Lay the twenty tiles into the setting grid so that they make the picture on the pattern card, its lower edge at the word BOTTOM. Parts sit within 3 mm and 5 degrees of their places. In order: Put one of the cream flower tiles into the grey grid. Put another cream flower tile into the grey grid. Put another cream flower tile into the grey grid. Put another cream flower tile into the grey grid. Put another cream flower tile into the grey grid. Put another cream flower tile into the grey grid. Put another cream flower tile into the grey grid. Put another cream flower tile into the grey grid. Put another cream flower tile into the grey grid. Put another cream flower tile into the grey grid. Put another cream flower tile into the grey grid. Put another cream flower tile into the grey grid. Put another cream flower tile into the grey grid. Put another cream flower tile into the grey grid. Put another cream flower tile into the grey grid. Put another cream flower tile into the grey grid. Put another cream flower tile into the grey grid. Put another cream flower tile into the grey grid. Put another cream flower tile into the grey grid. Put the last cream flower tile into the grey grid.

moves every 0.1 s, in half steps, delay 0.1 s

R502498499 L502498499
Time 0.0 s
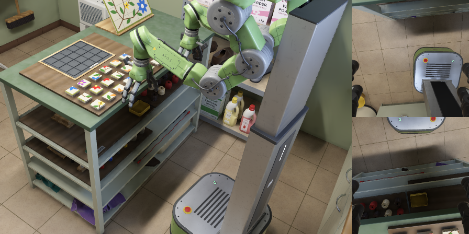C541 R532726600500600500436500423126t518426647i518574647m482574647r482426647e605679581 L483726536500600500564500577126t518574647i518426647m482426647r482574647e550682503

hold
Re500498500 Le498512501
hold
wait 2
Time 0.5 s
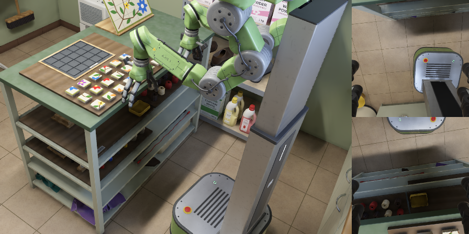C541 R532726600500600500436500423126t518426647i518574647m482574647r482426647e605679581 L483726536500600500564500577126t518574647i518426647m482426647r482574647e550684504

hold
B500500501
B502499509
B506499523
B510498539
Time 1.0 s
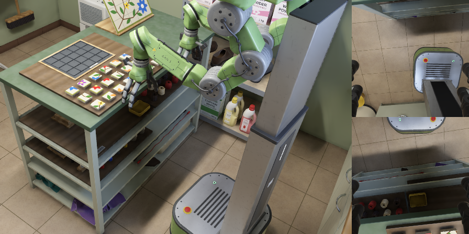C541 R531726600500600500437500422126t518426647i518574647m482574647r482426647e604679582 L483726534500600500563500578126t518574647i518426647m482426647r482574647e550683503

B513497552
B516497562
B517497568
B518497571
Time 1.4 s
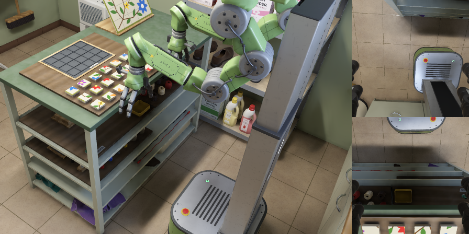C541 R516726593500600500451500413126t518426647i518574647m482574647r482426647e593679586 L479726520500600500549500587126t518574647i518426647m482426647r482574647e551683501

B517497570
B516497565
B514497556
B511498544
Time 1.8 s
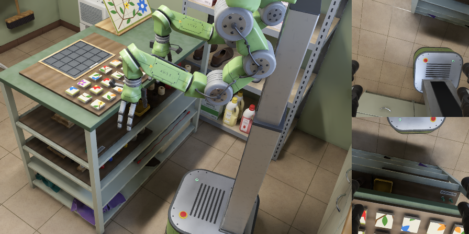C541 R499726580500600500470500405126t518426647i518574647m482574647r482426647e576679590 L478726502500600500531500595126t518574647i518426647m482426647r482574647e552683497

B507498529
B503499514
hold
hold
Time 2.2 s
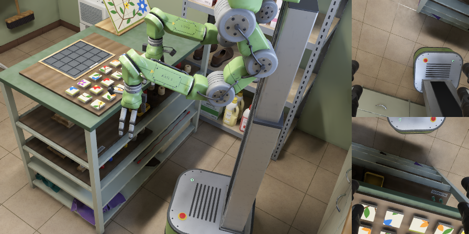C541 R494726575500600500477500403126t518426647i518574647m482574647r482426647e568679590 L479726495500600500523500597126t518574647i518426647m482426647r482574647e554683496

hold
hold
hold
hold
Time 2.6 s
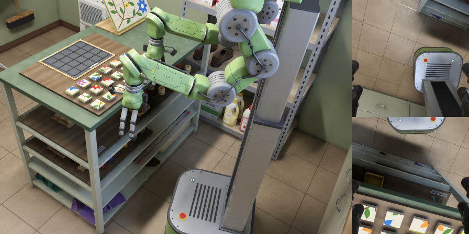C541 R495726575500600500477500403126t518426647i518574647m482574647r482426647e568679590 L479726495500600500524500597126t518574647i518426647m482426647r482574647e553683496

Re500498500 Le497510499
hold
hold
hold
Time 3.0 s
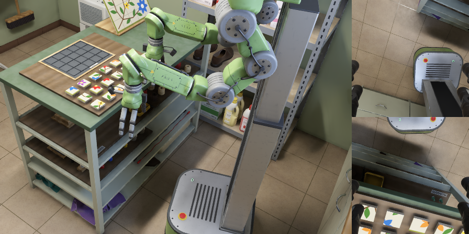C541 R494726575500600500477500403126t518426647i518574647m482574647r482426647e568679590 L479726495500600500524500597126t518574647i518426647m482426647r482574647e553685496

hold
hold
B500500502
B502500508
B504499517
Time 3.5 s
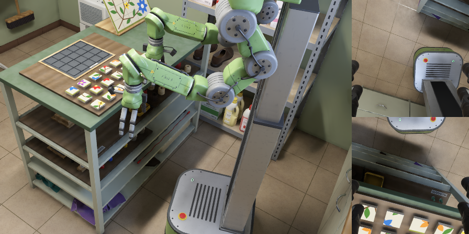C541 R494726575500600500477500403126t518426647i518574647m482574647r482426647e568679590 L479726495500600500523500597126t518574647i518426647m482426647r482574647e553685496

B507498526
B509498535
B511498544
B513498552
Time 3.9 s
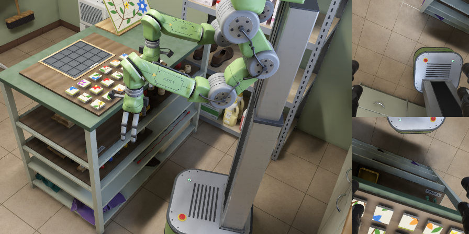C541 R490726569500600500484500401126t518426647i518574647m482574647r482426647e562679590 L480726488500600500516500599126t518574647i518426647m482426647r482574647e554685495

B515498559
B517498565
B518497571
B519497575
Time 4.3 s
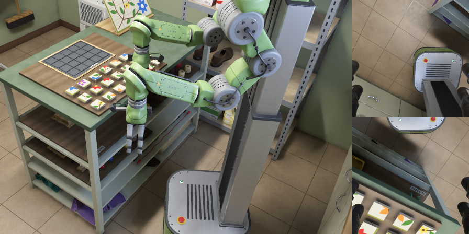C541 R480726555500600500501500400126t518426647i518574647m482574647r482426647e548679587 L485726473500600500499500600126t518574647i518426647m482426647r482574647e556685492

B520497579
B521497581
B521497582
B520497581
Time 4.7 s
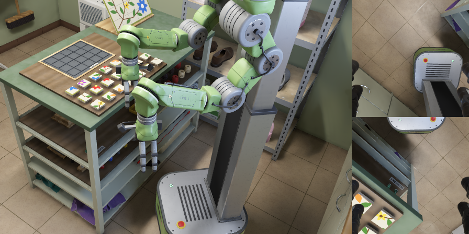C541 R471726533500600500524500403126t518426647i518574647m482574647r482426647e529679580 L494726455500600500476500597126t518574647i518426647m482426647r482574647e559685490

B520497580
B520497579
B519497576
B518497570
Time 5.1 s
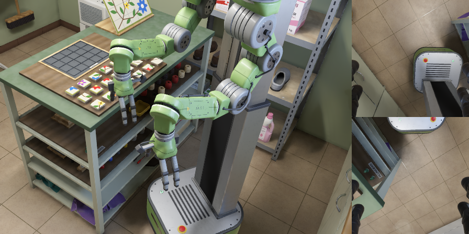C541 R468726508500600500547500412126t518426647i518574647m482574647r482426647e513679569 L509726438500600500453500588126t518574647i518426647m482426647r482574647e564685488

B516497564
B515498558
B513498552
B511498544
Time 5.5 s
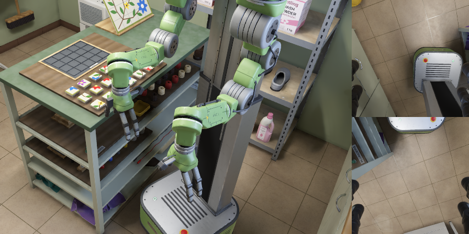C541 R469726488500600500563500423126t518426647i518574647m482574647r482426647e502679557 L523726428500600500437500577126t518574647i518426647m482426647r482574647e567685488

B509498535
B507499526
B504499517
hold
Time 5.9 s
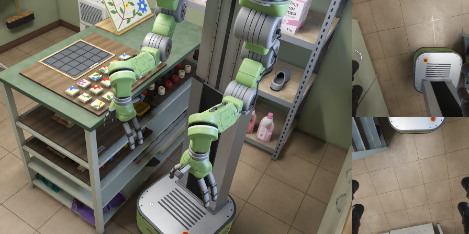C541 R472726477500600500572500430126t518426647i518574647m482574647r482426647e496679549 L532726423500600500428500570126t518574647i518426647m482426647r482574647e569685488

hold
hold
hold
hold
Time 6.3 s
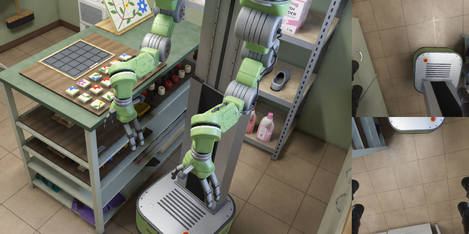C541 R472726477500600500573500431126t518426647i518574647m482574647r482426647e496679548 L534726423500600500428500569126t518574647i518426647m482426647r482574647e570685488

hold
R483498506500504500500t500505500i500495500m500495500r500505500
R462498514500508500500t500510500i500490500m500490500r500510500
R430498523500514500500t500511500i500489500m500489500r500511500
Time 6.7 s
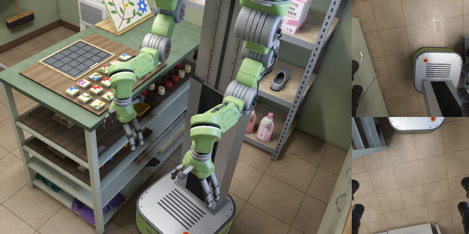C541 R471726477500600500572500430126t518428647i518572647m482572647r482428647e496679548 L533726423500600500428500569126t518574647i518426647m482426647r482574647e570685488

R402496531500520500500t500509500i500489500m500489500r500511500
R383496535500524500500t500507500i500489500m500489500r500511500
R378496541501526502500t500505500i500489500m500489500r500511500
R378496550499526503500t500505500i500489500m500489500r500511500
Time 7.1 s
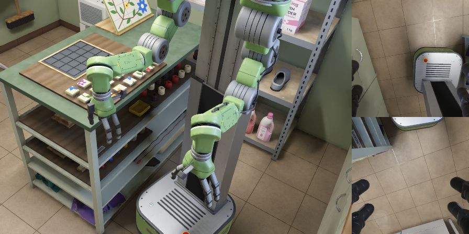C541 R451726482501600500561499421101t518441647i518558647m482558647r482442647e492678546 L534726423500600500428500569126t518574647i518426647m482426647r482574647e570685488

R385496562499526503500t500506500i500489500m500489500r500511500
R397496581501526502500t500508500i500489500m500489500r500511500
R410494594501526502500t500509500i500489500m500489500r500511500e475490513
R421494606502524503500t500509500i500490500m500490500r500510500e484492519
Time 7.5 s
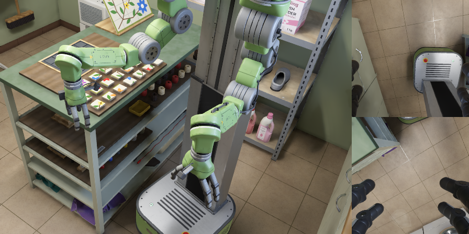C541 R426725495501600500545499411080t518449647i518544647m482544647r482456647e484677544 L533726423500600500428500569126t518574647i518426647m482426647r482574647e570685488

R433496613502526503500t500509500i500495500m500495500r500505500e487494522
R443498618501526502500t500508500i500496500m500496500r500504500
R450496623501526502500i500499500m500499500r500501500
R461496626503526501500t500505499i500488498m500488498r500512498
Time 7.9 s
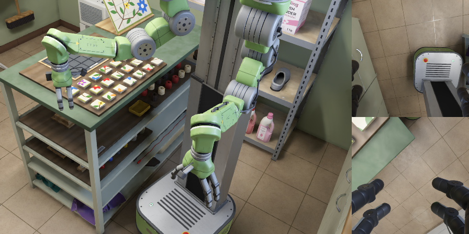C541 R411724519501600499527499404060t518460647i518536647m482536647r482464647e481676549 L533726423500600500428500569126t518574647i518426647m482426647r482574647e570684488

R471496630503526501500t500502500i500499500m500499500r500501500
R481496631503526501500t500505499i500495499m500495499r500505499
R489496633503526501500t500502500i500505500m500505500r500495500
R500496633503526501500
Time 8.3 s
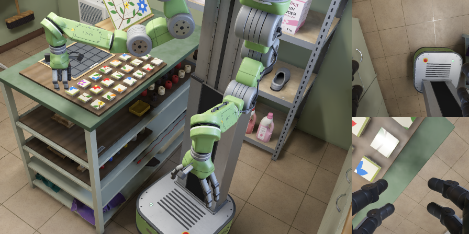C541 R404724546501600499508499400050t518465647i518531646m482531646r482470646e479675555 L533726423500600500428500569126t518574647i518426647m482426647r482574647e570684488

R509496632501526502500
R522496629503526501500
R535496628503526501500
R552496621502526499500
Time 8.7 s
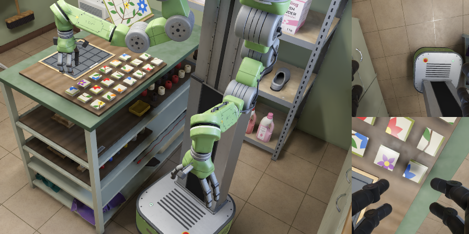C541 R405723575500600499489499401052t518466646i518534646m482534646r482466646e480675560 L533726423500600500428500569126t518574647i518426647m482426647r482574647e570684488

R566494614502526499500
R578494607502526499500
R585496603502526499500
R589496601502526499500
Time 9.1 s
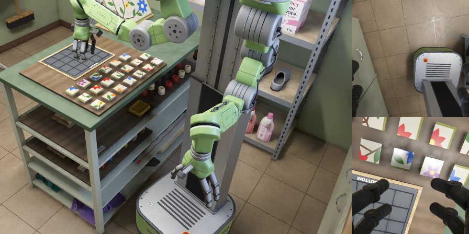C541 R418723600500600499470499405052t518466646i518534646m482534646r482466646e485675564 L533726423500600500428500569126t518574647i518426647m482426647r482574647e570684488

R588496599502526499500
R584496594502524499500
R578498586503522498500
R559498567503518498500
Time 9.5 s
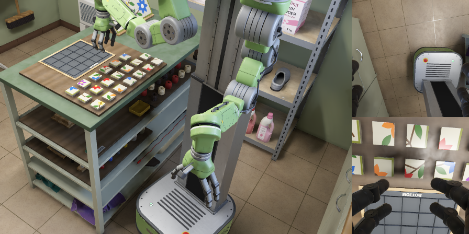C541 R437722621499600499453499412052t518466647i518534646m482534646r482466646e489675567 L533726423500600500428500569126t518574647i518426647m482426647r482574647e570684488

R539498542502512499500
R520498521
hold
hold
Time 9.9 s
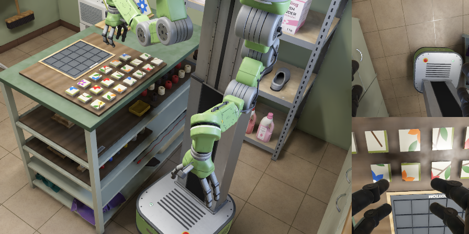C541 R446722631499600500445499417052t518466647i518534646m482534646r482466646e489674570 L533726423500600500428500569126t518574647i518426647m482426647r482574647e570684488

hold
hold
R502500499
R503508501e502492499 L503508501e501514497
